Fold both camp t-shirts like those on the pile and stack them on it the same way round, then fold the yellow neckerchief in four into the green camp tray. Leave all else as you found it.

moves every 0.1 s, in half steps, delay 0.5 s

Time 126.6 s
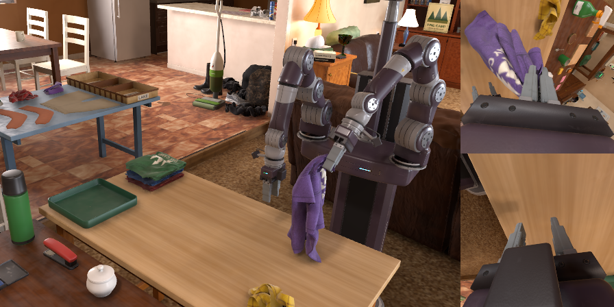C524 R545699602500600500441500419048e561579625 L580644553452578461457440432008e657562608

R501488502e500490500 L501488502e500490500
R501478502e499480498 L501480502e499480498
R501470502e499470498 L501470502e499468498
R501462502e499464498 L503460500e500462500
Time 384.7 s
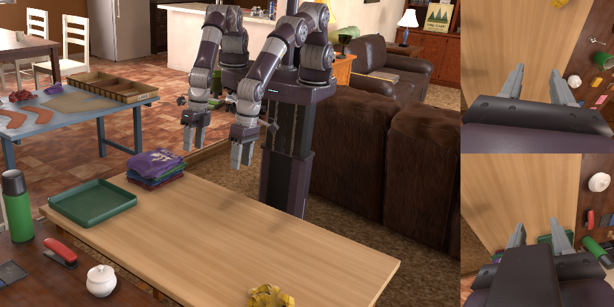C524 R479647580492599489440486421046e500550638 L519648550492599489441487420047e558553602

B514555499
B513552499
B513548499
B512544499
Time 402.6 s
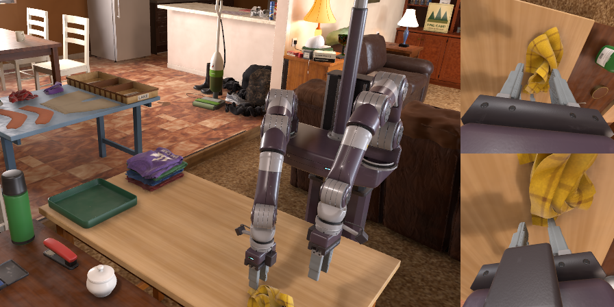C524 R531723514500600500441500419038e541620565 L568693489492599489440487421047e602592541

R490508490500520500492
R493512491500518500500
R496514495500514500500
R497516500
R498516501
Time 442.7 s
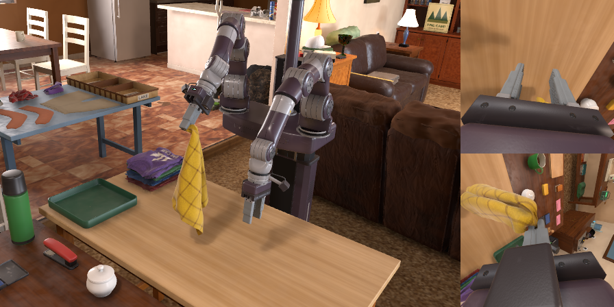C524 R468625573459571442459429442004e504559670 L526694553492599489441487420047e560593606

hold
hold
R501492504e499494498 L500492503e499494498
R500482503e499484498 L500480503e499484498
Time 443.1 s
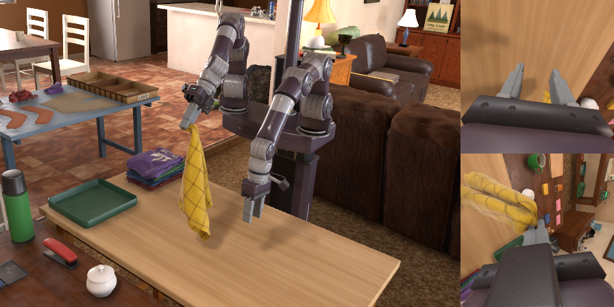C524 R468625573459571442459429442004e504559670 L526693554492599489441487420047e560593606

R501470502e499472498 L501470502e499472498
R500458503e499462498 L501460502e500464500
R501448504e500456500 L500450503e500456500
R501446504e500454500 L500444503e501452502
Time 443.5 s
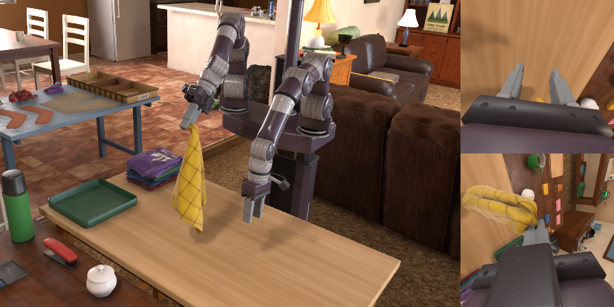C524 R468624574459571442459429442004e504559670 L526693554492599489441487420047e560593606

R501448502e499456498 L501446502e500454500
R501454502e499458498 L501454502e499456498
R501456502e499458498 L500458503e499460498
R500454503e499456498 L500454503e500458500
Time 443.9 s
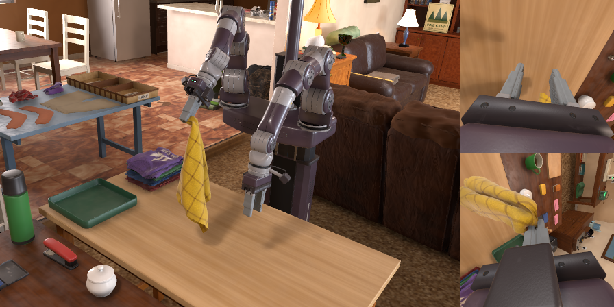C524 R468617573459571442459429442004e504553670 L526686553492599489441487420047e560587606

R500454503e499456498 L502452503e500456500
R501456504e499458498 L502456503e499458498
R501456504e499460498 L500458503e498460497
R501456502e499460498 L500456503e499460498
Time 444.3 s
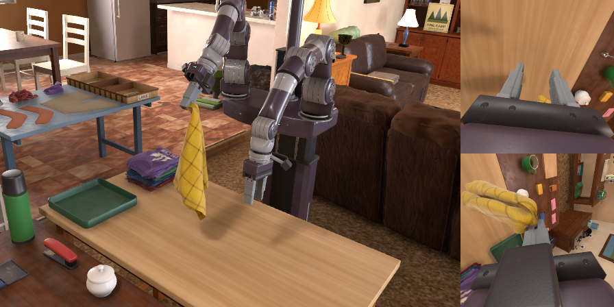C524 R468606574459571442459429442004e504543670 L526675553492599489441487420047e560576606

R501458502e500460497 L500458503e499460498
R500456503e499460498 L501458502e499460498
R500456503e499460498 L502458503e499460498
R501458504e499460498 L500456503e500460500
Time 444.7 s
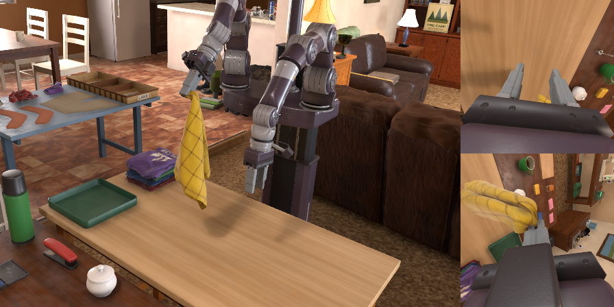C524 R468597574459571442459429442004e504533670 L526665553492599489441487420047e560566606

R501464504e499462496 L500462503e499464498
R500472503e498466494 L500474503e496472495
R500486503 L501486502
hold
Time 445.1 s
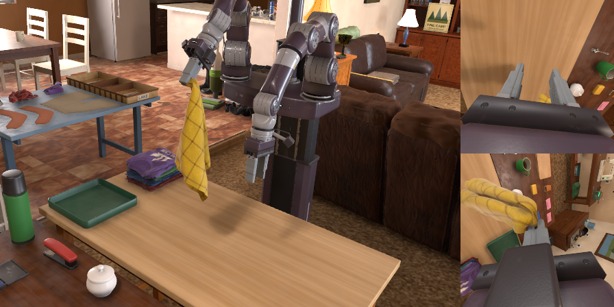C524 R468587573459571442459429442004e504524670 L526656553492599489441487420047e560557606

hold
hold
hold
hold
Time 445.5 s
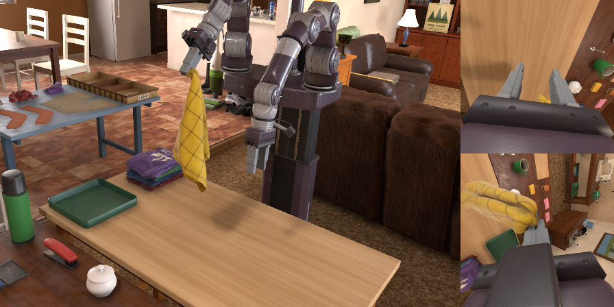C524 R468581573459571442459429443004e504516670 L526650554492599489441487420047e560549606

hold
L500498503
hold
hold
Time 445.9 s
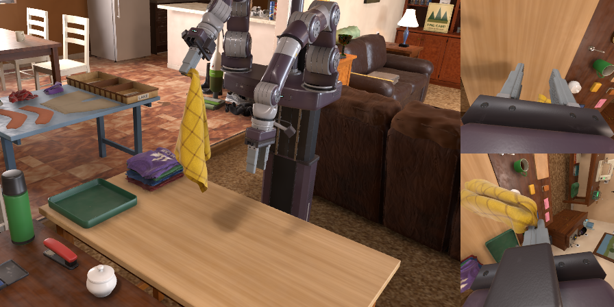C524 R468581573459571442459429442004e504515670 L526650553492599489441487420047e560549606

hold
hold
hold
hold
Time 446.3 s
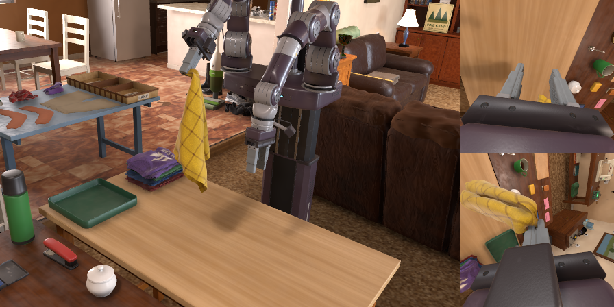C524 R468581573459571442459429442004e504515670 L526650553492599489441487420047e560549606

hold
R505504506497510490500 L498502511500492503500
R506510511493520478500 L497504520498482504500
R507512512492524473500 L495506524496480505500
R507512512493524475500 L494506522498480507500
R507514512496524475500 L494508522496480508500
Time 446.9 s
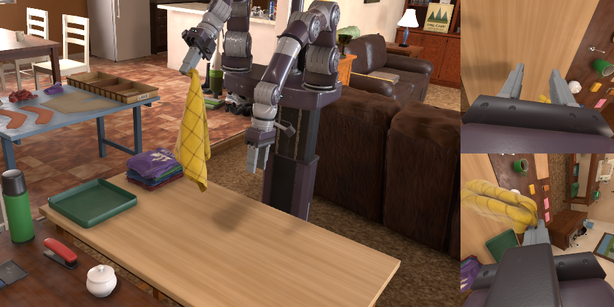C524 R468581573459571442459429442004e504515670 L526650553492599489441487420047e560549606

R506516511496524475500 L494510522496480508500
R506516511496526475500 L494508522497482510500
R506514511496526475500 L495510524497482510500
R508514511496524478500 L495510524496482511500
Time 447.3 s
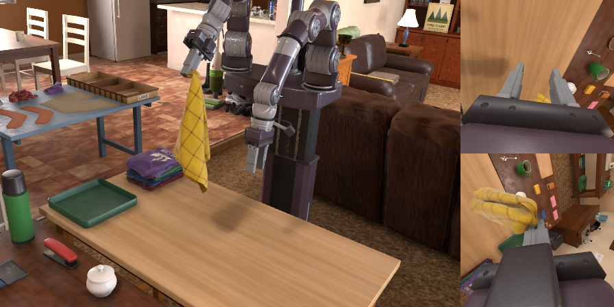C524 R469583575462574444443434451004e504515670 L525651556491599487450484415047e560548608

R508516511497524480500 L493510523496482511500
R507516512499524478500 L494512525496484511500
R506514511499526478500 L494512525496484511500
R506516511499526478500 L493512523494484512500
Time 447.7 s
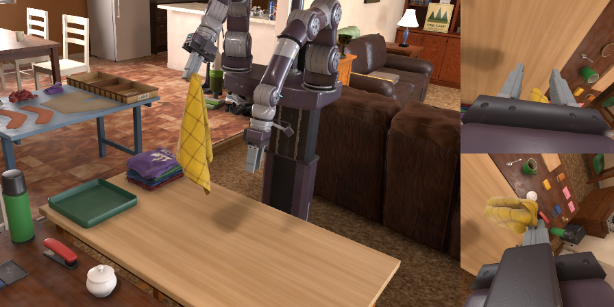C524 R470587577466579449424445465004e503516669 L524653561487598483465479409047e560548611

R506518511499524478500 L494514525495484514500
R506518511500524480500 L494514525496486515500
R508518511501526482500 L494516525496486515500
R510518510501526482500e498506494 L494516525495486516500e487502500
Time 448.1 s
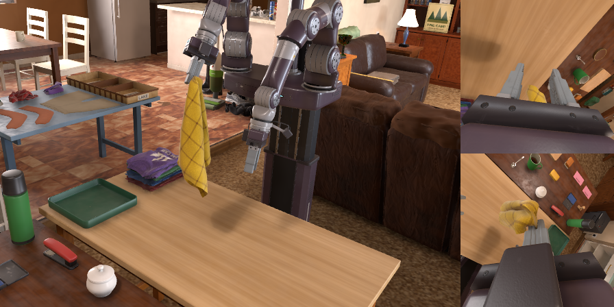C524 R472591578471583453411459482004e503517668 L523656565482596477479474406047e560548615

R510520510504524482500e498506494 L492518526493486518500e481500494
R507520510504524482500 L488520527493488520500e486512498
R507522510504524482500e497506492 L488520527494488522500e486516498
R507520510502524483500 L491520527494490522500e484518495
